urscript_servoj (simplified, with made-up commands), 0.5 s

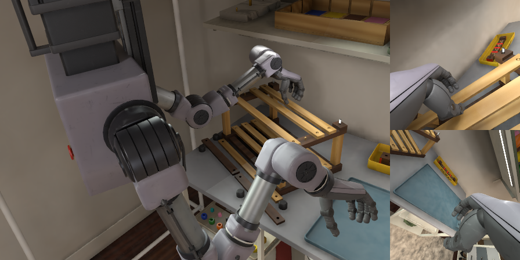R joints 7 9 139 -3 -105 -18, 421 -342 275, 7 -36 -93, 98 18 0, 52, tips 15 13 125, 24 80 126, 5 80 126, -14 80 122, -35 81 110. L joints 45 0 70 5 -75 2, 712 250 237, 4 -10 -99, -100 1 -4, 34, tips 15 -22 124, 23 -72 125, 5 -71 125, -13 -72 122, -34 -73 110. Torso joints 689. Base. Camera -58 -761 924, 28 79 -54, 91 -40 -11
right: servoj([0.1158, 0.1500, 2.4173, -0.0593, -1.8256, -0.3114])
right: rq_move(116)
right: set_thumb([0.015, 0.013, 0.125])
right: set_index([0.024, 0.080, 0.126])
right: set_middle([0.005, 0.080, 0.126])
right: set_ring([-0.014, 0.080, 0.122])
right: set_little([-0.035, 0.081, 0.110])
left: servoj([0.7843, 0.0001, 1.2166, 0.0897, -1.3165, 0.0299])
left: rq_move(164)
left: set_thumb([0.015, -0.022, 0.124])
left: set_index([0.023, -0.072, 0.125])
left: set_middle([0.005, -0.071, 0.125])
left: set_ring([-0.013, -0.072, 0.122])
left: set_little([-0.034, -0.073, 0.110])
set_torso([0.689])
set_base([0.000, 0.000, 0.0000])

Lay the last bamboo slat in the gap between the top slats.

right: rq_move(115)
right: set_index([0.024, 0.081, 0.126])
left: servoj([0.4788, -0.0230, 1.7840, 0.0582, -1.5760, 0.0553])
left: rq_move(163)
left: set_index([0.022, -0.072, 0.125])
left: set_middle([0.005, -0.072, 0.125])
left: set_ring([-0.013, -0.071, 0.122])
